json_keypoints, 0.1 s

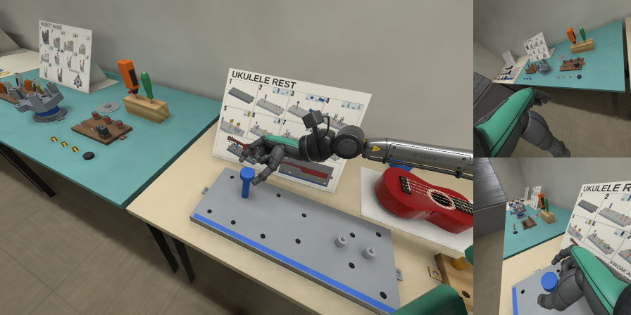R 434 -186 130, -2 72 -70, 100 2 -1, 44, tips 16 6 124, 16 86 126, 7 44 69, -10 41 61, -21 40 55. L 448 419 325, 0 -1 -100, -100 0 0, 96, tips 15 12 123, 21 -106 124, 4 -106 125, -13 -107 122, -28 -104 102. Base. Head -20 36. Camera 139 -30 474, 68 -28 -68, -34 -94 4
{"right": {"points": [437.0, -272.1, 214.1, 402.0, -187.0, 130.7, 466.4, -185.6, 129.8], "thumb": [15.9, 5.8, 124.4], "index": [15.6, 86.5, 125.6], "middle": [6.7, 44.1, 69.1], "ring": [-9.7, 41.1, 61.2], "little": [-21.5, 39.8, 55.4]}, "left": {"points": [448.3, 419.4, 445.4, 390.1, 418.8, 325.5, 506.1, 418.7, 325.3], "thumb": [15.0, 12.0, 123.1], "index": [21.1, -105.7, 124.2], "middle": [4.0, -106.2, 125.3], "ring": [-12.5, -106.9, 121.5], "little": [-28.1, -104.4, 102.2]}, "base": [0.0, 0.0, 0.000], "head": [-0.347, 0.627]}

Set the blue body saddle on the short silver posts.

{"right": {"points": [435.4, -264.7, 236.1, 402.1, -186.6, 144.7, 470.2, -189.8, 142.6], "thumb": [15.2, 3.5, 124.4], "index": [14.6, 89.1, 125.6], "middle": [6.7, 43.5, 73.6], "ring": [-9.7, 41.1, 63.0], "little": [-20.8, 39.4, 57.3]}, "left": {"points": [448.2, 419.8, 445.1, 390.0, 419.1, 325.1, 506.0, 419.0, 325.0]}}
